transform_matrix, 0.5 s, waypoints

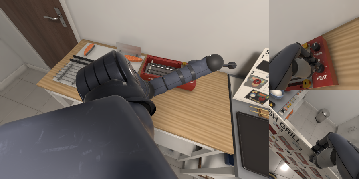R 416 -376 334, -16 14 -98, 73 -65 -21, 0, tips 15 38 124, 21 53 125, 4 50 126, -12 46 122, -27 50 109. L 547 416 96, 1 0 -100, -36 -93 0, 0, tips 15 -43 123, 23 -49 125, 6 -49 125, -10 -42 56, -22 -41 51. Base. Head 73 56. Camera 71 67 645, 17 53 -83, 95 -30 0
right matrix: 0.667 0.728 -0.157 0.416 0.745 -0.653 0.137 -0.376 -0.003 -0.208 -0.978 0.334; gripper: 0.000; thumb: 0.015 0.038 0.124; index: 0.021 0.053 0.125; middle: 0.004 0.050 0.126; ring: -0.012 0.046 0.122; little: -0.027 0.050 0.109
left matrix: 0.931 -0.364 0.006 0.547 -0.364 -0.931 0.002 0.416 0.005 -0.004 -1.000 0.096; gripper: 0.000; thumb: 0.015 -0.043 0.123; index: 0.023 -0.049 0.125; middle: 0.006 -0.049 0.125; ring: -0.010 -0.042 0.056; little: -0.022 -0.041 0.051
base: 0.000 0.000 0.000
head: 1.266 0.978

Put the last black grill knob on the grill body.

right matrix: 0.667 0.728 -0.157 0.416 0.745 -0.653 0.136 -0.375 -0.003 -0.208 -0.978 0.335; thumb: 0.014 0.054 0.118; index: 0.020 0.043 0.121; middle: 0.004 0.046 0.124; ring: -0.012 0.044 0.120; little: -0.027 0.049 0.109
left matrix: 0.932 -0.364 0.003 0.546 -0.364 -0.932 0.000 0.416 0.002 -0.001 -1.000 0.112; thumb: 0.017 -0.058 0.117; index: 0.021 -0.042 0.122; middle: 0.005 -0.043 0.122; ring: -0.010 -0.043 0.056; little: -0.022 -0.043 0.050
head: 1.265 0.978
